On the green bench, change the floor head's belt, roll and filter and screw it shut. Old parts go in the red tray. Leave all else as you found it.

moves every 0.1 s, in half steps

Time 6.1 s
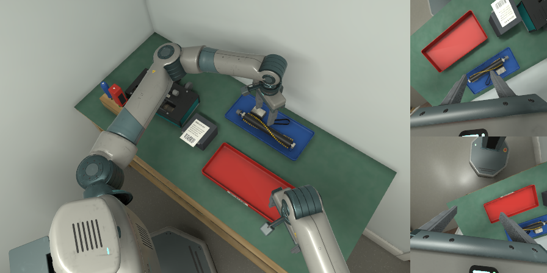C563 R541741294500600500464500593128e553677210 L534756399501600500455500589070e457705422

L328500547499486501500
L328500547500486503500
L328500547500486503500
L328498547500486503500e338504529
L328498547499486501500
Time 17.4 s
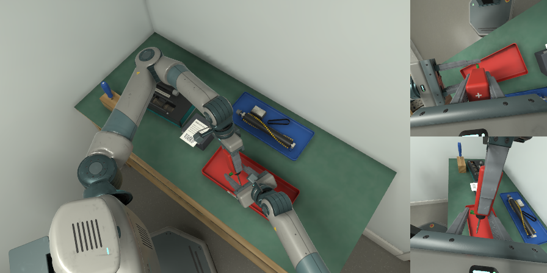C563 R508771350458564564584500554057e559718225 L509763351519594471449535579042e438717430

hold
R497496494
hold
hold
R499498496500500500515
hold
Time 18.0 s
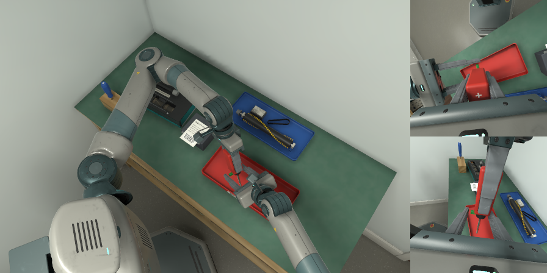C563 R508771350458564564584500554072e559718225 L509763351519594471449535579042e438717430

hold
hold
R501492493
R509482480
R517466466e503480466
R527452451
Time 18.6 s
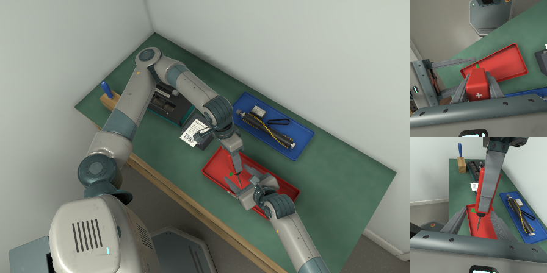C563 R510768347458564564584500554072e559717222 L509763351519594471449535579042e438717430

R530446445 L494496503501498501500
R527452451 L481494518503494503500
R522464459497500497500 L460496542503488506500
R519480462490498493500 L436496571504480510500
R520490455482496484500 L413498597504474513500e380482523
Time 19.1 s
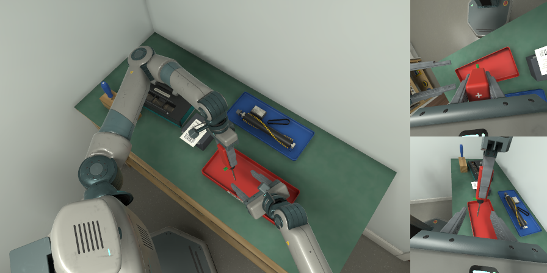C563 R515761338460567562584500555072e559712213 L503763359517595474443531576042e432717432

R530496437469494474500 L395498616507470516500
R541500416458494466500 L385498626508468517500
R552500399448492458500 L382496629510466516500
R558498388441490454500 L382496632510464516500
R562496383438490454500e476384532 L382496632510464516500
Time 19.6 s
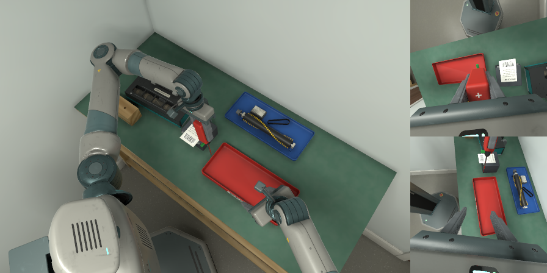C563 R524761320477590536580497560072e558693213 L480763385513598482424521561042e400713434

R561494388438490457500e474394536 L381498633510464516500
R555492399445492461500e474410536 L381498633513464516500
R545492414454492470500e477430536 L381498633513464516500
R533492434466494477500e483452528 L381498633514464514500
R523494455476496484500 L382498632513464513500
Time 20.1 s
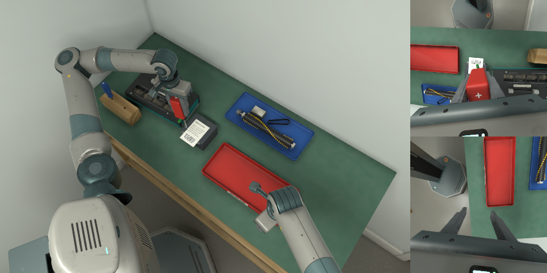C563 R534760303497600504576499565072e553676218 L457764412506599492409509541042e372710428

R512496475 L384498630514464511500
L391504620513466510500e416492459
L408522601511472509500
R499498496 L433540574508478506500
L460548545
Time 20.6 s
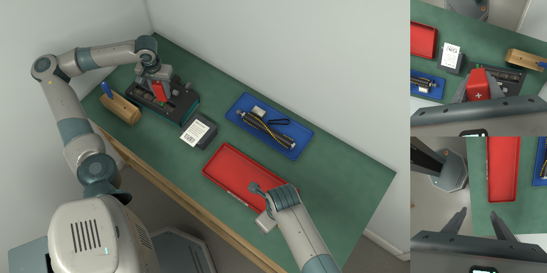C563 R535760301500600500576500565072e552674220 L438768433501600499403502522042e355708419

L481540521
L493524504
L497508500501500501500
hold
hold
hold
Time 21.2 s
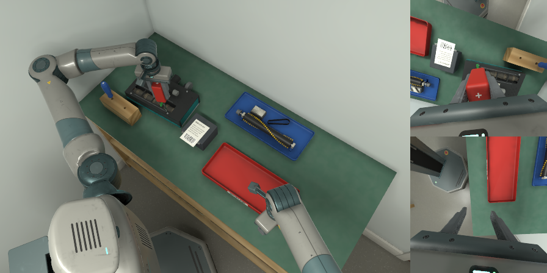C563 R535760301500600500576500565072e552674219 L437773435500600500402500521042e353708418

L499500496
L497504494
L496506493
L496508496
L496508496
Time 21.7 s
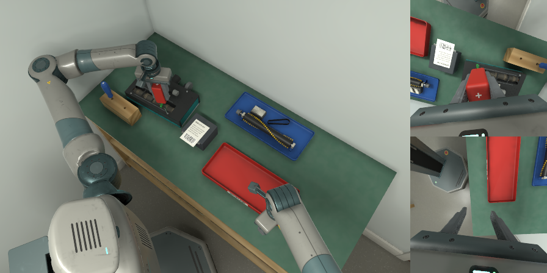C563 R535760301500600500576500565072e552674219 L436774434500600500402500521042e353708418

L497508497
L497508497
L497510497
hold
hold
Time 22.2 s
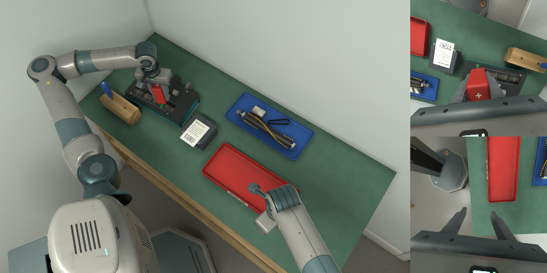C563 R535760301500600500576500565072e552674220 L437775434501600501402501521042e352707418

hold
hold
hold
L497508497
L497506497
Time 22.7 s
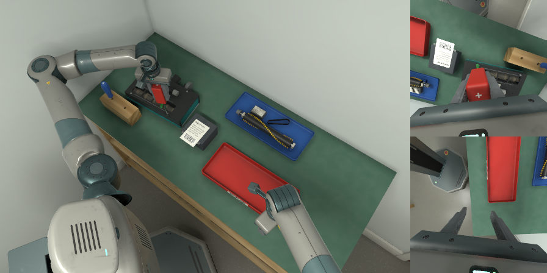C563 R535760301500600500576500565072e552674220 L437775434501600501402501521042e352707418

hold
hold
hold
L497506497
hold
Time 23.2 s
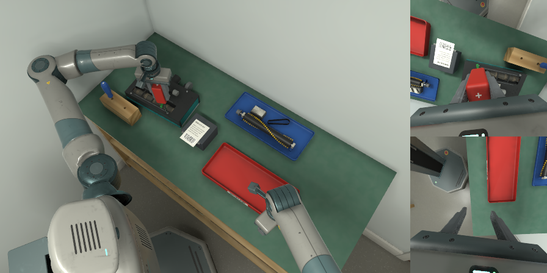C563 R535760301500600500576500565072e552674220 L437775434501600500402501521042e352707418

L497506497
hold
hold
L497506494
hold
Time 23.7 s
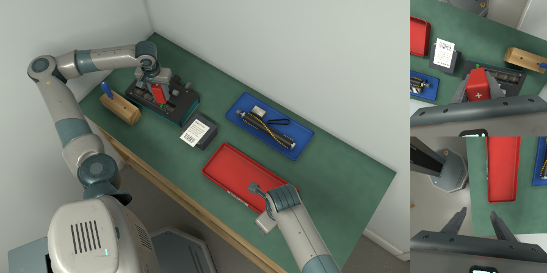C563 R535760301500600500576500565072e552674220 L437774434501600501402501521042e352707418

L497506497
L497506497
hold
hold
hold
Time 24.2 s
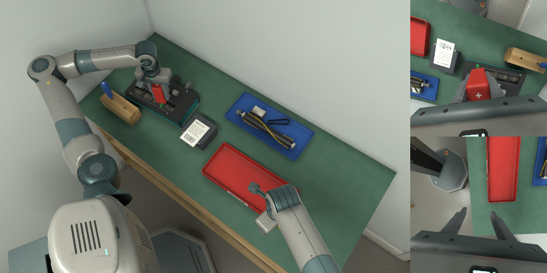C563 R535760301500600500576500565072e552674220 L437774434501600500402501521042e352707418

L497506497
hold
hold
hold
hold
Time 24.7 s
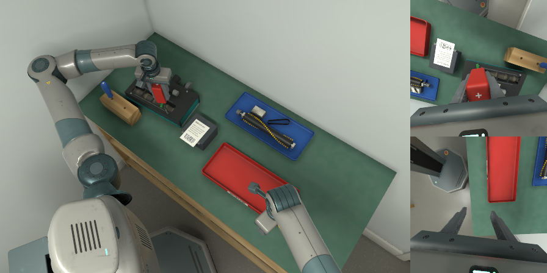C563 R535760301500600500576500565072e552674220 L437774435501600500402501521042e352707418

hold
hold
hold
hold
hold
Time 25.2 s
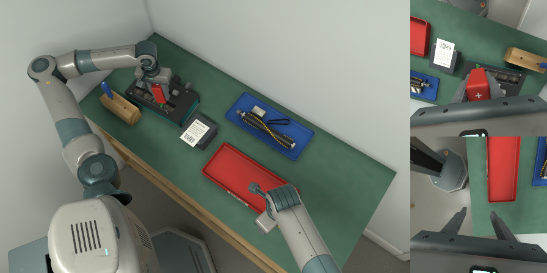C563 R535760301500600500576500565072e552674220 L437774434501600500402501521042e352707418

hold
hold
hold
hold
hold
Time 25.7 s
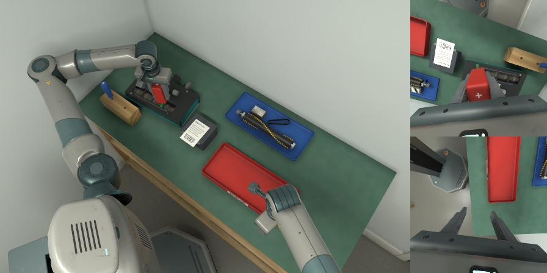C563 R535760301500600500576500565072e552674220 L437774435501600500402501521042e352707418

hold
hold
hold
hold
hold
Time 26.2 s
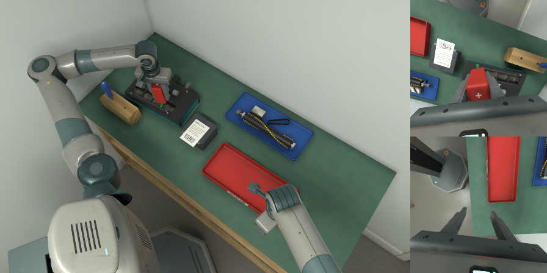C563 R535760301500600500576500565072e552674220 L437774435501600500402501521042e352707418

hold
hold
hold
L501488496
L513472499499496501500
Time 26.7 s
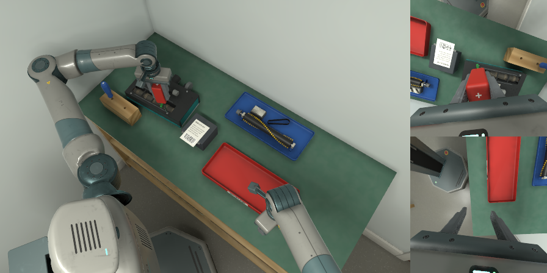C563 R535760301500600500576500565072e552674220 L437774434501600500402500521042e352707418

L544462508500492500500
L578462516500486500500
L606472534500480500500
L612484555501476501500
L589490586501474501500
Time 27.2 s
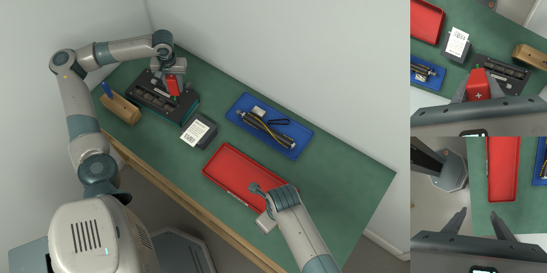C563 R535760301500600500576500565072e552674219 L453769441500600499400500510042e368710426

L557494610503474500500
L524500616501476499500
R496498496500500500500 L504508605503480497500
L496518574
L495524541503494500500
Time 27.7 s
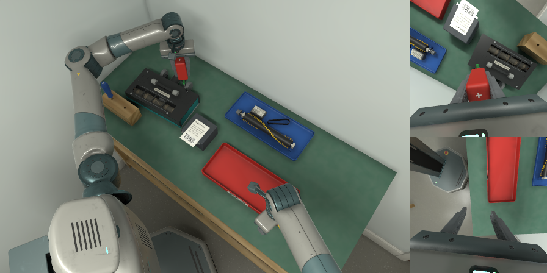C563 R535760301500600500576500565072e552674219 L459771461500600499400500496042e379712430

L496520518
R500498497
L497500500
hold
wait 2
L500498497
